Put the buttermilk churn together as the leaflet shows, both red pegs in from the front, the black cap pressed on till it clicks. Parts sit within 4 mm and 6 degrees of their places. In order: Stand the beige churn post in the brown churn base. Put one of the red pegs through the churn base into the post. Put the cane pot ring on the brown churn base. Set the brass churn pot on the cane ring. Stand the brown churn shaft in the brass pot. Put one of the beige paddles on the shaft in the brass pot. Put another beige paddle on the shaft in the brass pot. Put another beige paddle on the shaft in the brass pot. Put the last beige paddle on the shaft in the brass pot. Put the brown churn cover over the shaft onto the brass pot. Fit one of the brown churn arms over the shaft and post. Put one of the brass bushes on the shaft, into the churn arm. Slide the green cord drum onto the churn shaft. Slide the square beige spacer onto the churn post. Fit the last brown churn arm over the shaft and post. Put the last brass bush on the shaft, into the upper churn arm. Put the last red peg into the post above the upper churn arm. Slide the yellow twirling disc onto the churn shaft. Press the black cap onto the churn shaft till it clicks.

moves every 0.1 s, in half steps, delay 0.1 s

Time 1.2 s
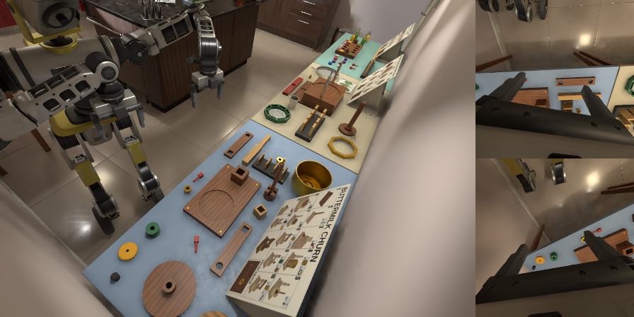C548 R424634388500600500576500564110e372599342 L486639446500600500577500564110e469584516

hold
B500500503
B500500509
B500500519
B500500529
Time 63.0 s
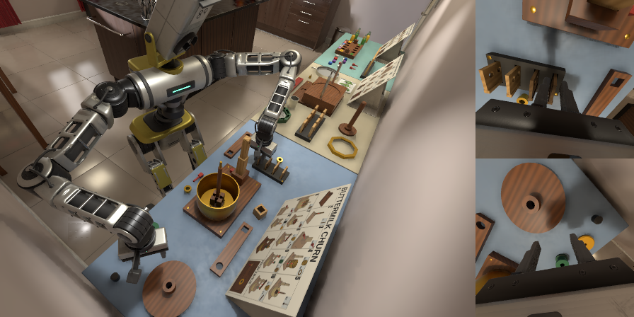C548 R459678305500600500405500469058e394631335 L547690418505600507417500556020e566602475

hold
L500496500
L500476500
L500452502
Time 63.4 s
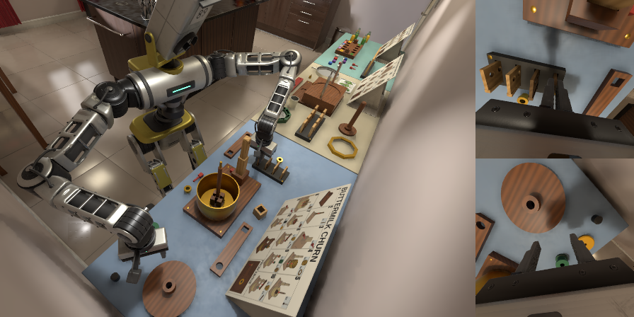C548 R459678305500600500405500469058e394631335 L547689418505600507417501556005e566602475

L499432508500502500500
L500424518502508502500
L501422534502516502500
L501422548500524502500e491476571
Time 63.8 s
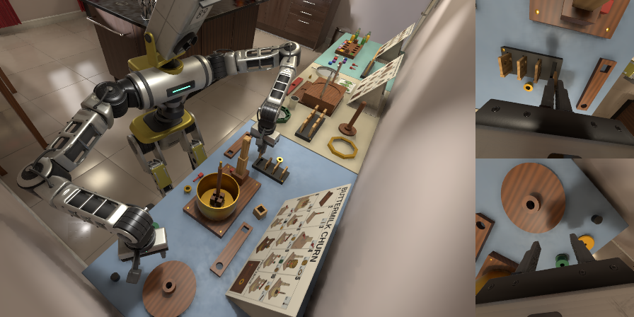C548 R459678305500600501405500469058e394631335 L547674420505600507420500559005e565597481

L497424555500528500500e487480576
L491426549500530500500e486486564
L473434527500536502500e487482531
L454442503502540502500
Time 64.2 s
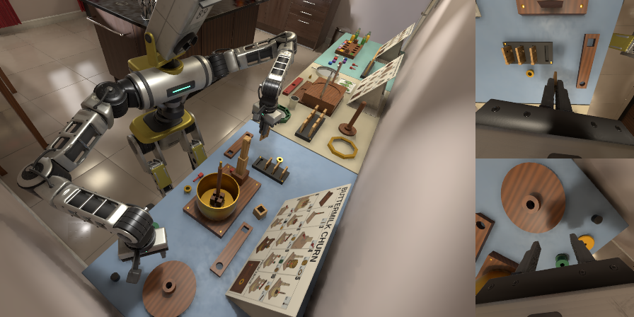C548 R459678305500600501405500469058e394631335 L545657431506600504434501575005e562593496

L441462474502538500500
L433482450500532500500
L423496433500532502500
L414500424498534502500e479466388
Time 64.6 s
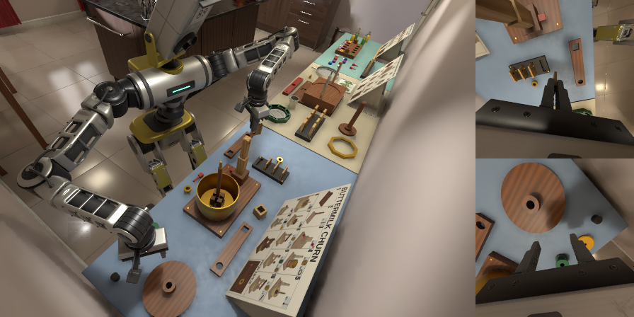C548 R459678305500600500405500469058e394631335 L532651424507600503457500590005e561587488

L410502421498534500500e468468383
L410500419498534500500e460478383
L410500419498534502500e455490386
L411500418498534500500e447496393
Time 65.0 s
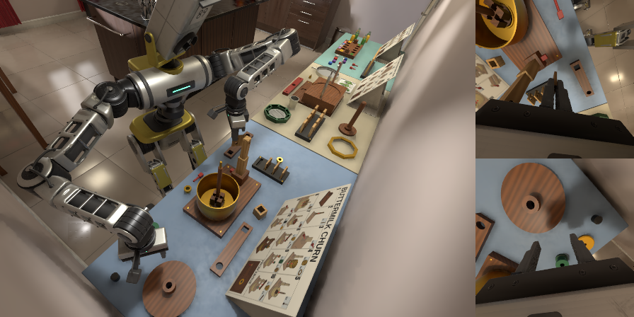C548 R459678305500600500405500469058e394631335 L513651407508600502481500598005e554580463

L414502420498534500500e442502399
L420502420500532500500e439506410
L437500416500532500500
L455500412498530500500
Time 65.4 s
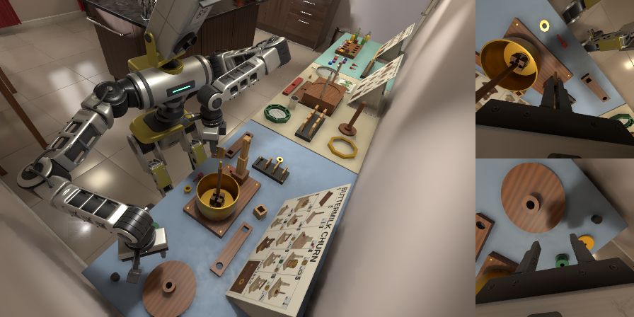C548 R459678305500600500405500469058e394631335 L495651389508600500506499600005e542580441

L475500412498528500500
L492504416498524498500
L501518432498520498500
L503534447498514498500
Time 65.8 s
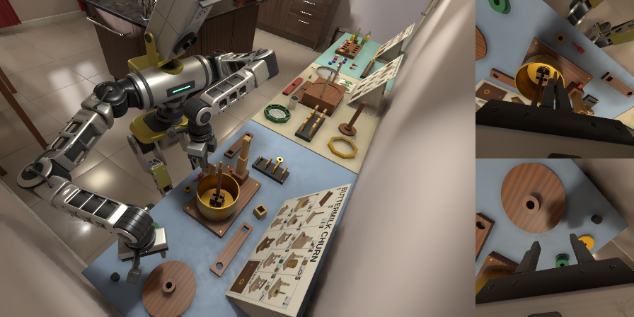C548 R459678305500600500405500469058e394631335 L490651371508600498526499597005e532585428

L505548469498508500500
L505558487
L504556496
L502546498
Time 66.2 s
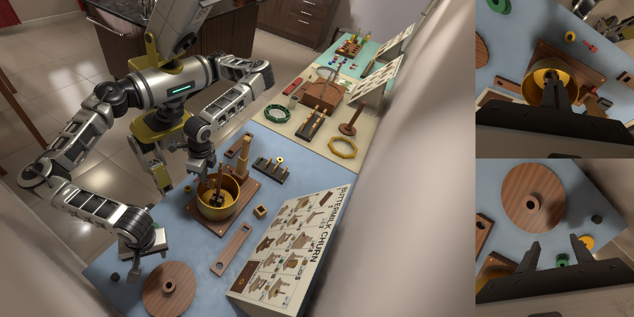C548 R459678305500600500405500469058e394631335 L490662366508600497531500595005e530592423

L502524500
L502508502
hold
hold
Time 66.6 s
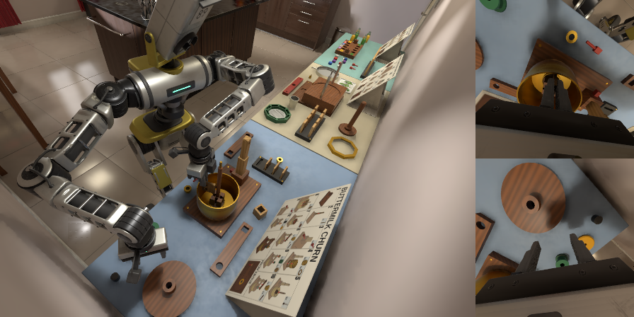C548 R459678305500600500405500469058e394631335 L491667366508600497531500595005e530595422

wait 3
L502500498
L506500495502502500500
L506502495
L504504498
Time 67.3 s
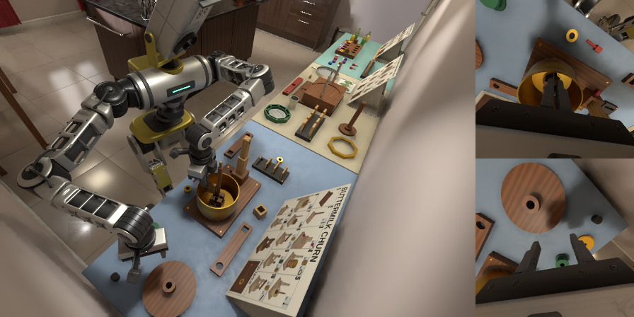C548 R459678305500600500405500469058e394631335 L491667365508600498532499595005e530596422

L502506500
L500508500
L500510500
L500510500
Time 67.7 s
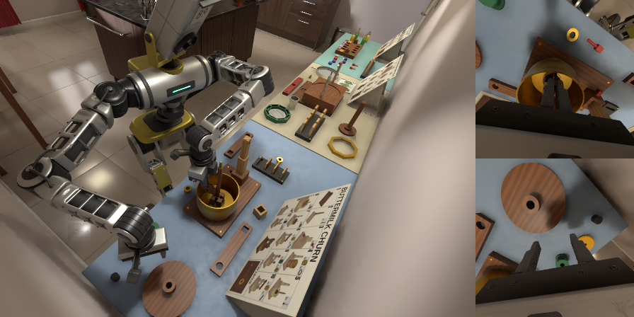C548 R459678305500600500405500469058e394631335 L492668365508600498532499595005e530596422

L500510500
L500512500
L500514500
L500510500
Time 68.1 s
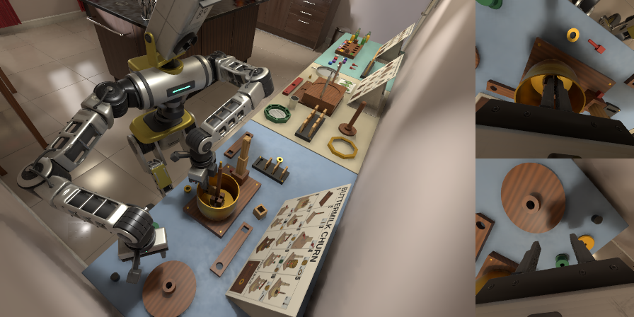C548 R459678305500600500405500469058e394631335 L492671365508600498532499595005e530598421

L500510500
L500510500
L500510500
L500510500
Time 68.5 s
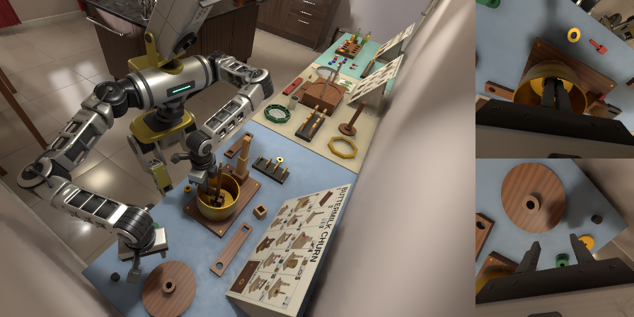C548 R459678305500600500405500469058e394631335 L492673365508600498532499595005e530599421

L500512500
L500512500
L500510500
L500510500e496498498
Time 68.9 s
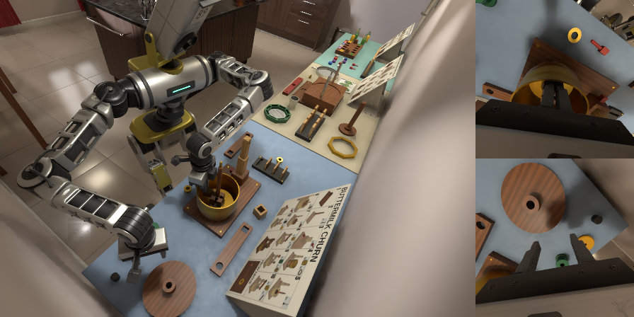C548 R459678305500600500405500469058e394631335 L492675365508600498532499595005e530600420

L500510500
L500510500
L500510500
L500510500
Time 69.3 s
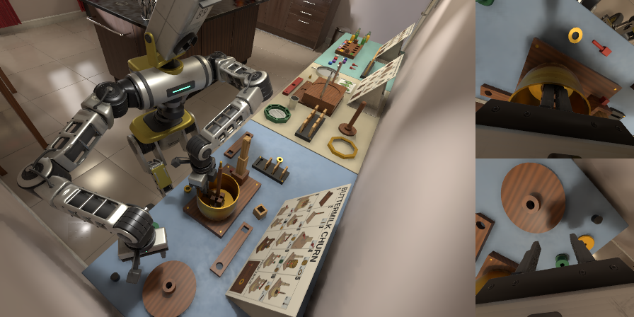C548 R459678305500600500405500469058e394631335 L492678365508600498532499595005e530600420

L500508500
hold
hold
L500500500
L500498500500502500514
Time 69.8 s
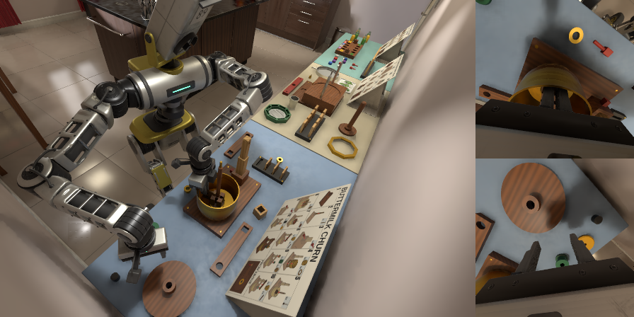C548 R459678305500600500405500469058e394631335 L492679365508600498532499595005e530601420

L500498500500502500509
L500500500500500500500
hold
L500496500
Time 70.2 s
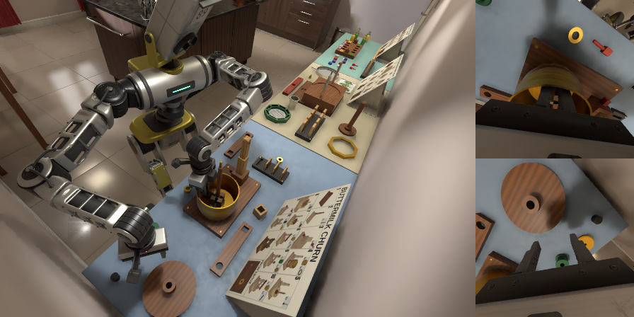C548 R459678305500600500405500469058e394631335 L492679365508600498533499594014e530601420

L498476500
L496456502
L495444511500498500500
L496442519500496500500
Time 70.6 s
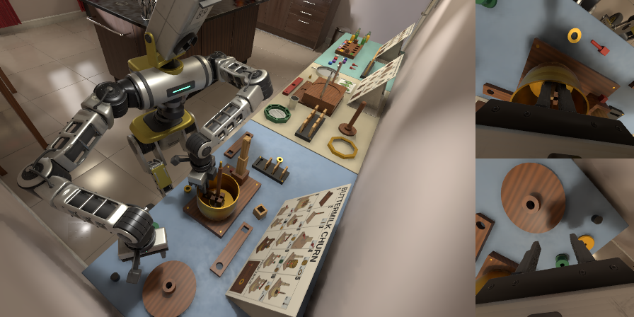C548 R459678305500600500405500469058e394631335 L491674365508600498533499595014e530598421

L496454539502490500500
L496472559504486498500
L496488581504482498500
L498496597504478498500
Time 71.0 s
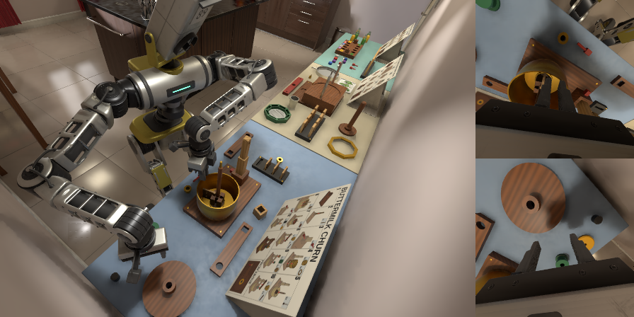C548 R459678305500600501405500469058e394631335 L490664373509600499526498596014e533591425

L503500610506474497500e528464541
L511504615506470495500
L529508614506468495500
L549510608506468495504
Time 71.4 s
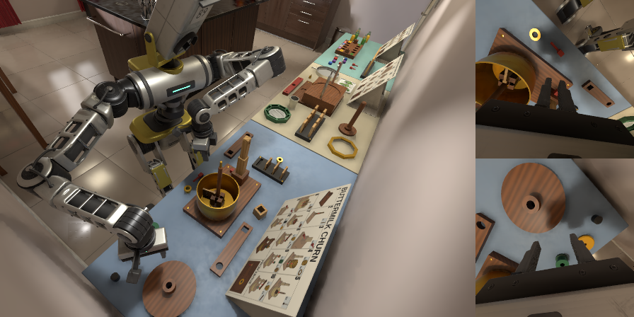C548 R459678305500600501405500469058e394630335 L491664396511599504508495600014e539584434

L572514593506468495500
L587518582506470495500e552496583
L596518573505470493500
L599518571505470493500
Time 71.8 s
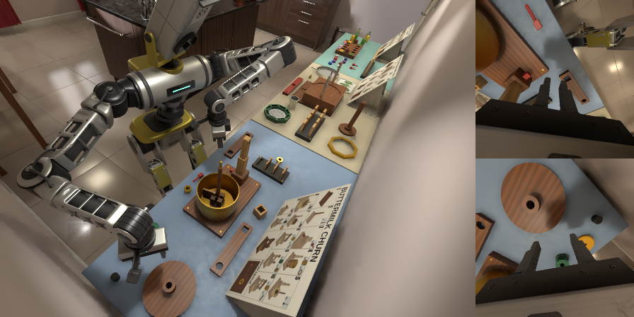C548 R459678305500600501405500469058e394630335 L505667417513599510484492598018e550582451

L601520568505472491500
L601520568505472491500
L599520567503472492500e535546613
L597518565503472492504e534572617
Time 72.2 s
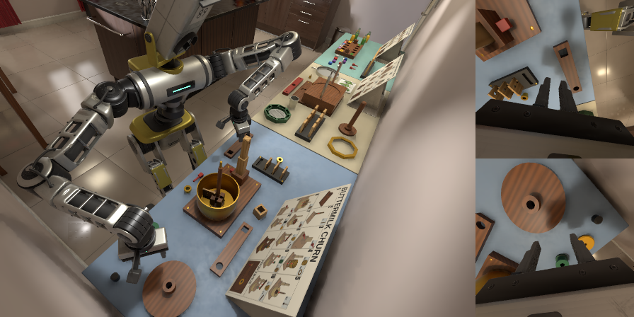C548 R459678305500600501405500469058e394630335 L526671432515598516463491592018e560585473

L592518553503472492500e522576600
L586518534505472489500e511554565
L572516495505470487500e504520502
L558512456505468485500
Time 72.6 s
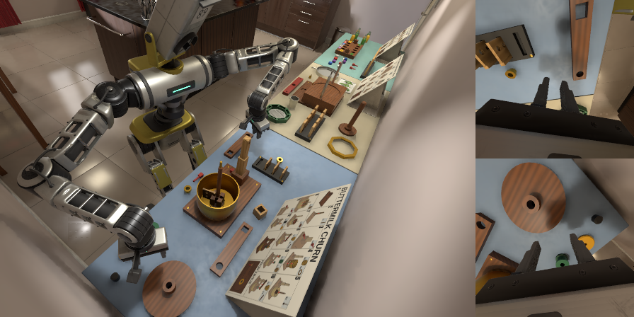C548 R459678305500600500405500469058e394631335 L545675443516596521444492582022e564599494

L537508426503470488500
L519506410501474490503
L508506401501476490500
L504504401501478490495
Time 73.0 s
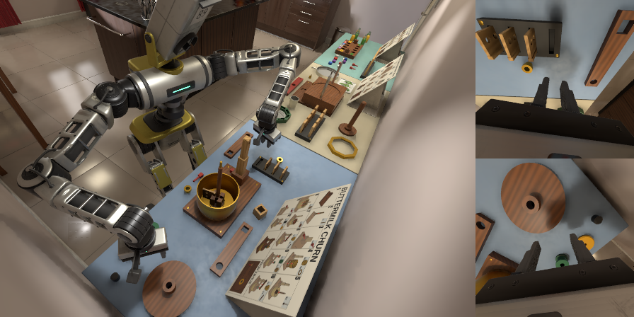C548 R459678305500600500405500469058e394631335 L554677430519594528426495567026e565599478

L502502421501482492500
L503502445499488494500
L501502472
hold
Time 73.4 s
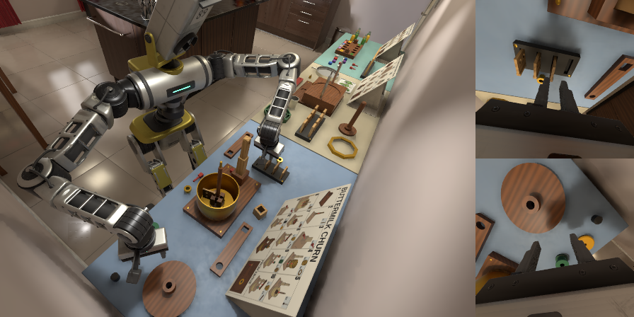C548 R459678305500600500405500469058e394631335 L555677412521593532418499557021e562600460

hold
hold
hold
hold
hold
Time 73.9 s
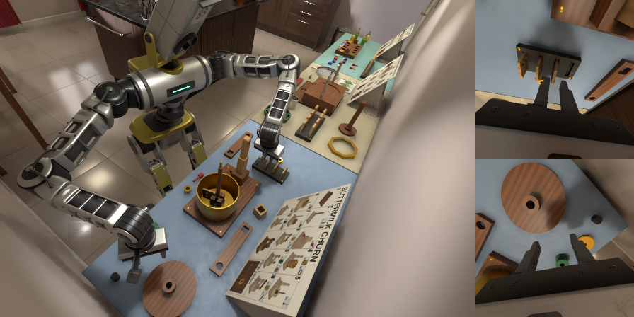C548 R459678305500600500405500469058e394631335 L555677411521593531417500556021e561600459

L507518507500498500500
L509536513
L509540513
L509536511
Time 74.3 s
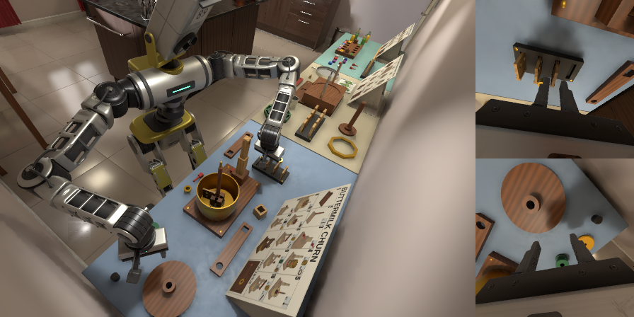C548 R459678305500600500405500469058e394631335 L556682413521593531417500556021e562602459

L509532511
L507530511e502508502
L503518506
L500504500500500498480
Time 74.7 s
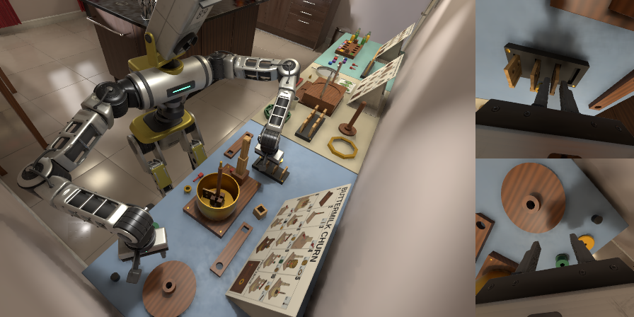C548 R459678305500600500405500469058e394631335 L557689416521593531417499556021e563605460

L500500500
hold
hold
L500496500
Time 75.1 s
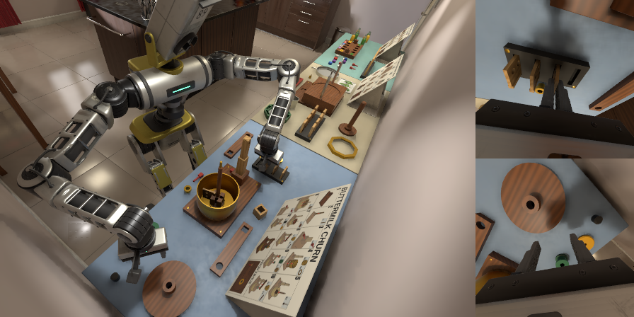C548 R459678305500600500405500469058e394631335 L557689415521593531417500556005e563605460

L500476500
L500452498
L495430494
L491416487
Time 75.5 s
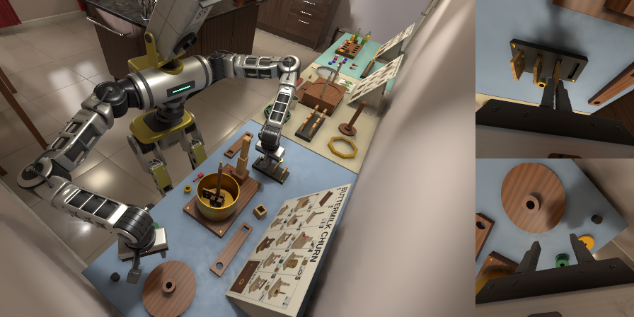C548 R459678305500600500405500469058e394631335 L557682415521593531417500556006e563602461

L482408476
L474404464
L470398457e471450473
L467394455e467448469
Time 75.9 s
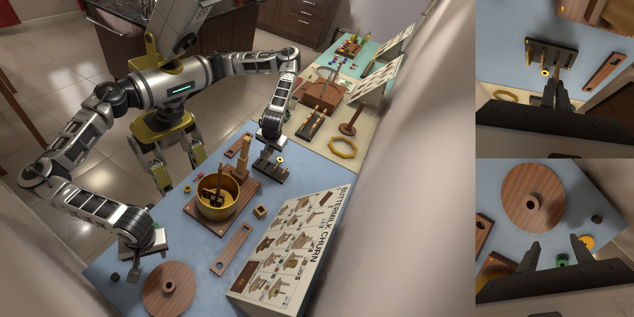C548 R459678305500600500405500469058e394631335 L553662409521593531417500556006e560594460

L465396455500498500500
L463400453498494500500e456450464
L458410446494480501500e446446459
L452424438490464501500e445460453
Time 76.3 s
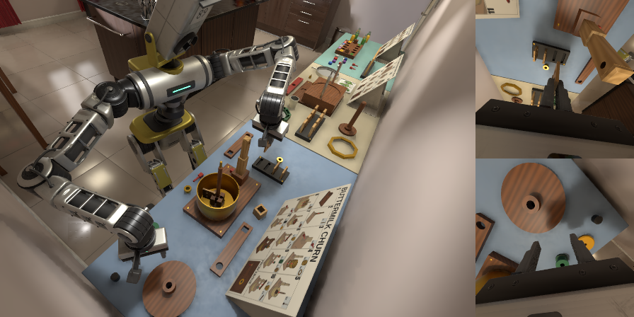C548 R459678305500600500405500469058e394631335 L545639399520593531415501553006e552583453

L451454436486448501500
L452482438486438501500
L454500444486432501500
L456510446488432503500
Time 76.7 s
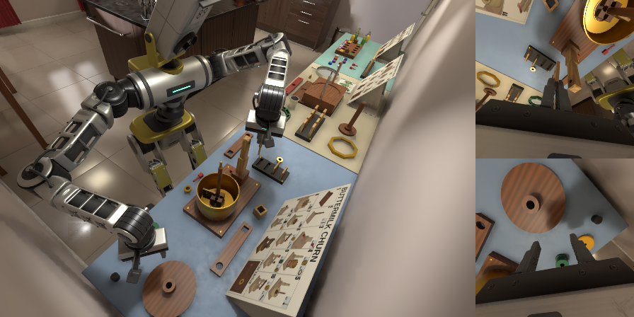C548 R459678305500600500405500469058e394631335 L535631385507596527401503514006e542578443

L461520450492432505500
L461528452494430505500
L461534454497430506500
L464538457501430506500
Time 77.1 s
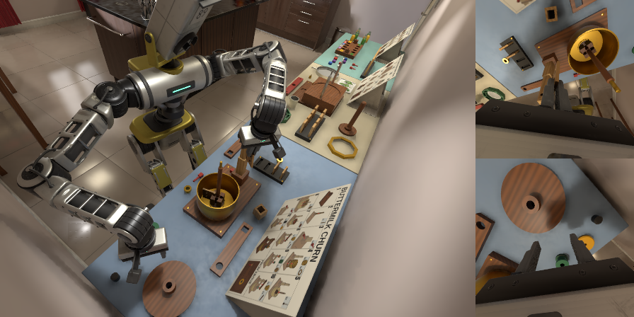C548 R459678305500600500405500469058e394631335 L526635374491597522407500463006e538582435

L466540457503432508500
L464542457505432510500
L464542457509432509500
L466542459511436509500
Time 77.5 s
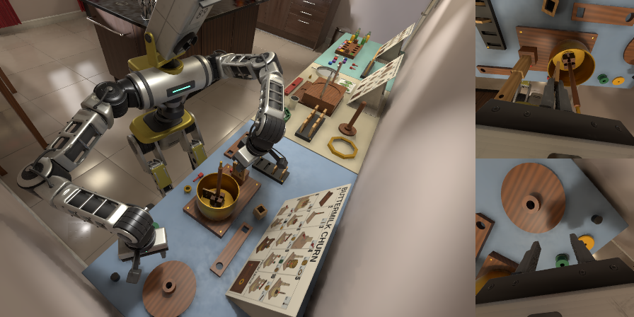C548 R459678305500600500405500469058e394631335 L518644365475595516438497422006e535588429

L473548467509450509500
L480556478507464507500
L489562489504480504500
L496562496
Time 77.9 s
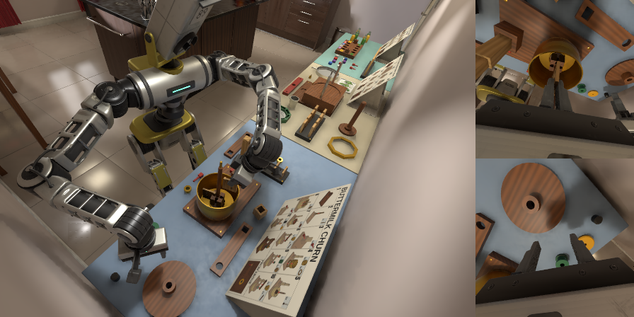C548 R459678305500600500405500469058e394631335 L513655359464593512468500405006e534596424

L498556498
L498546500
L498526500
hold
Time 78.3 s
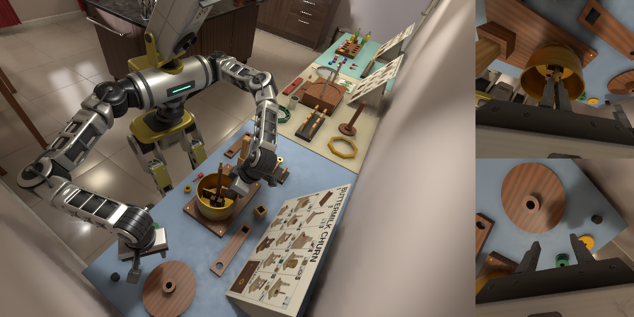C548 R459678305500600500405500469058e394631335 L512666359464592512469501405006e534602423

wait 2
L502500500500498500500
hold
L500500502500500500500
hold
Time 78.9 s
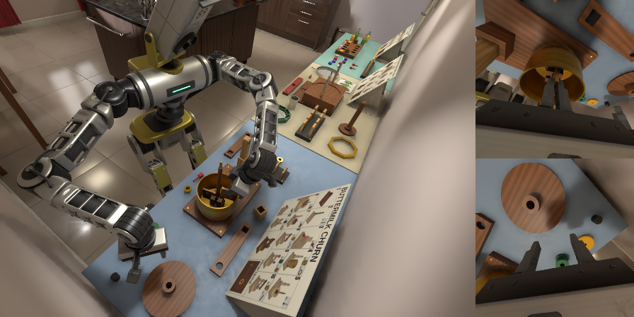C548 R459678305500600500405500469058e394631335 L512667358464593512469500405006e535602423

hold
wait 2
L498500498
L496502498
L496504500
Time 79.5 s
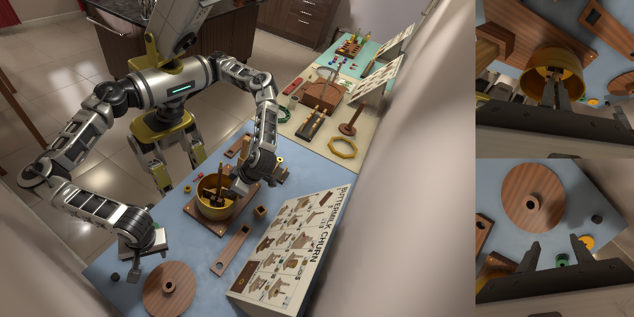C548 R459678305500600500405500469058e394631335 L512667358464593512469500405006e535602423

L498506500
L500508500
L500510500
L500510500
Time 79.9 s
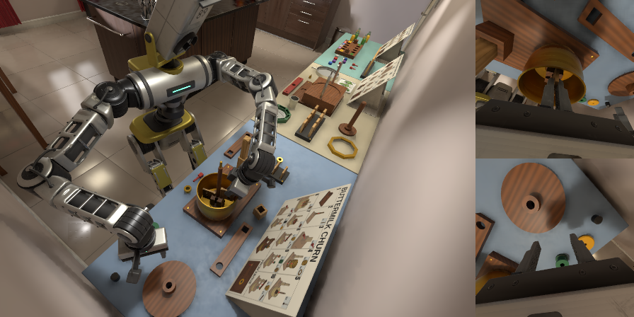C548 R459678305500600500405500469058e394631335 L512668358464593512469500405006e535603423

L500510500
L500512500
L500512500
L500510500
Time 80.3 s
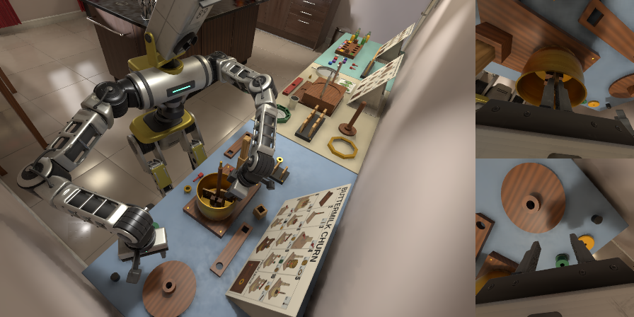C548 R459678305500600500405500469058e394631335 L512671359464593512469500405006e535604422

L500510500
L500510500
L500510500
L500510500
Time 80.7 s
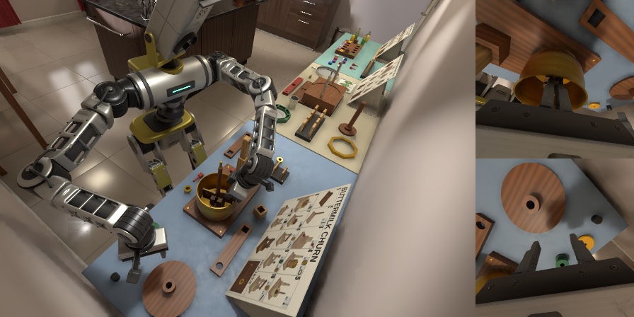C548 R459678305500600500405500469058e394631335 L512673359464593512469500405006e535605422

L500510500
L500510500
L500510500
L500510500
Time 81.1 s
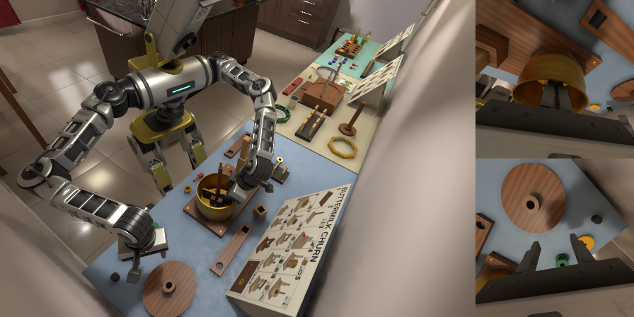C548 R459678305500600500405500469058e394631335 L512675359464593512469500405006e535607422

L500510500
L500510500
L500510500
L500510500
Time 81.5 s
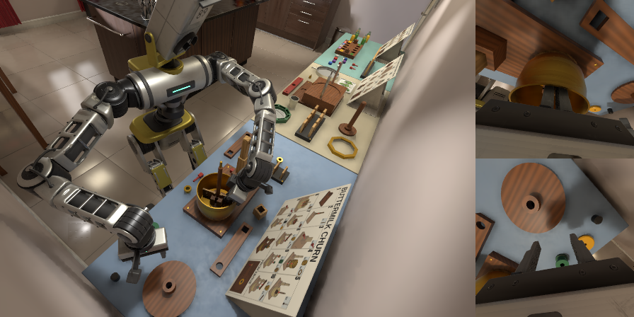C548 R459678305500600500405500469058e394631335 L512677359464593512469500405006e535608422

L500508500
hold
L500502500
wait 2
L500500504500488500500
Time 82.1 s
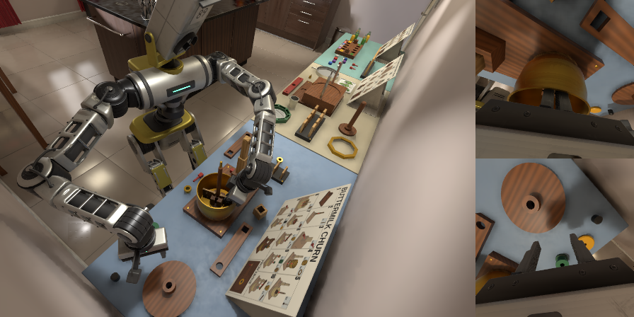C548 R459678305500600500405500469058e394631335 L512678359464593512469500405006e535609421

L503498508500474500500
L503498512500462500500e529468529
L502498516500454500500
L500500516500450500500
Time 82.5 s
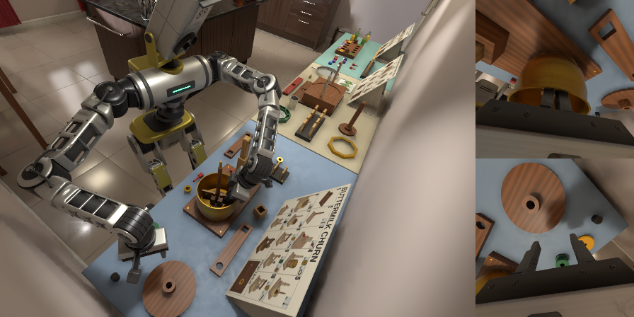C548 R459678305500600501405500469058e394631335 L512678360462593504490500400006e539605425

L500500516500452500500
L499500512500462500500
L499500508500474500500
hold
